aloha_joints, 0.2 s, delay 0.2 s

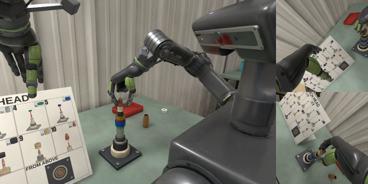R joints 115 26 -73 114 -91 88 -117, 381 6 223, 0 1 -100, 88 48 1, 25, tips 15 28 124, 24 64 125, 6 71 127, -10 40 66, -21 39 59. L joints -22 124 64 101 116 -80 24, 412 245 318, 2 0 -100, -94 34 -1, 96, tips 15 12 123, 21 -106 124, 4 -106 125, -13 -107 122, -28 -104 102. Torso joints 226. Base. Camera -25 335 429, 68 -67 -30, -70 -72 3
[-0.386, 2.169, 1.116, 1.768, 2.020, -1.395, 0.424, 1.00, 0.015, 0.012, 0.123, 0.021, -0.106, 0.124, 0.004, -0.106, 0.125, -0.013, -0.107, 0.122, -0.028, -0.104, 0.102, 2.012, 0.452, -1.278, 1.981, -1.586, 1.535, -2.044, 0.26, 0.015, 0.028, 0.124, 0.024, 0.064, 0.125, 0.006, 0.071, 0.127, -0.010, 0.040, 0.066, -0.021, 0.039, 0.059, 0.226, 0.000, 0.000, 0.000]

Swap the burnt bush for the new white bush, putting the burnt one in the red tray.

[-0.388, 2.171, 1.116, 1.769, 2.019, -1.393, 0.425, 1.00, 0.015, 0.012, 0.123, 0.021, -0.106, 0.124, 0.004, -0.106, 0.125, -0.013, -0.107, 0.122, -0.028, -0.104, 0.102, 2.000, 0.447, -1.310, 1.909, -1.603, 1.502, -2.115, 0.23, 0.015, 0.028, 0.124, 0.023, 0.065, 0.126, 0.007, 0.064, 0.125, -0.010, 0.040, 0.066, -0.021, 0.039, 0.059, 0.227, 0.000, 0.000, 0.000]
